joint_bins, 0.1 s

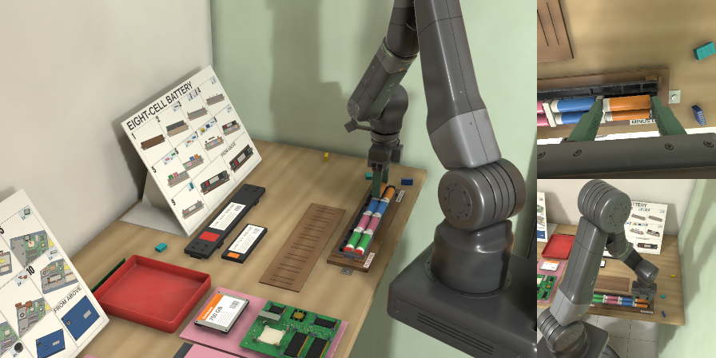R joints 22 38 110 0 32 -39, 381 -203 51, 0 0 -100, 28 -96 0, 64. Torso joints 456. Base. Camera -291 1043 842, 56 -67 -49, -77 -64 -1

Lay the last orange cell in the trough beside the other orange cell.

128 129 128 128 127 128 128 128 128 128 128
